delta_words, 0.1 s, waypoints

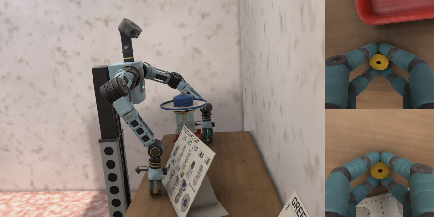R -97 654 1228, -10 99 12, -2 -12 99, 0, tips 19 -7 132, 19 8 132, -19 7 132, -19 -8 132. L 246 655 1866, -1 99 -15, 31 15 94, 0, tips 19 6 132, 19 -9 131, -19 -8 132, -19 8 132. Base. Camera 1414, -2 21 98, 100 9 0

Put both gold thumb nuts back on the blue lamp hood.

R up 1 tipaway 1 ccw 1t500504497i500492496m500492496r500508496 L right 0 cw 1t500495497i500509496m500507496r500491495 B501500500
